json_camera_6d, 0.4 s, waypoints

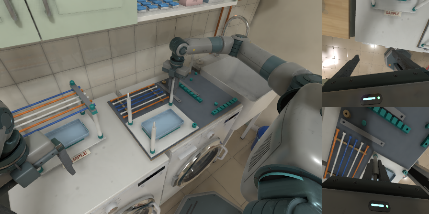R 64 -88 970, -7 71 70, 84 42 -35, 17. L -286 209 433, -7 71 70, 57 -54 61, 128. Base. Camera 736, 7 -71 -70
{"right": {"position": [0.064, -0.088, 0.970], "rotation": [0.540, -0.564, 0.624, 0.839, 0.421, -0.345], "gripper": 0.017}, "left": {"position": [-0.286, 0.209, 0.433], "rotation": [-0.816, -0.443, 0.372, 0.575, -0.545, 0.611], "gripper": 0.128}, "base": [0.000, 0.000, 0.000]}

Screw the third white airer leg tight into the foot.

{"right": {"position": [0.064, -0.088, 0.969], "rotation": [0.271, -0.663, 0.698, 0.960, 0.238, -0.148], "gripper": 0.032}, "left": {"position": [-0.286, 0.209, 0.433], "rotation": [-0.816, -0.444, 0.371, 0.574, -0.545, 0.611], "gripper": 0.128}, "base": [0.000, 0.000, 0.000]}
